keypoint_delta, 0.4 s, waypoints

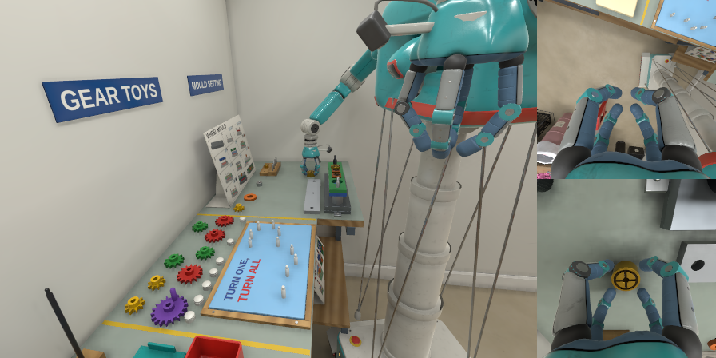R 176 451 1183, 0 100 0, -84 0 -55, 51, tips 0 -32 123, 32 0 123, 0 32 123, -32 0 123. L 179 78 265, -1 100 0, -76 0 65, 21, tips 0 18 123, 18 0 123, 0 -17 123, -17 0 123. Base. Camera 477, -3 37 93, 100 7 0

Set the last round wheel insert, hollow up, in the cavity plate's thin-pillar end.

R500502500493500496505500504t500505500i495500500m500495500r505500500 L500500500496500503503500497t500500499i500500500m500500500r499500500 B500500500
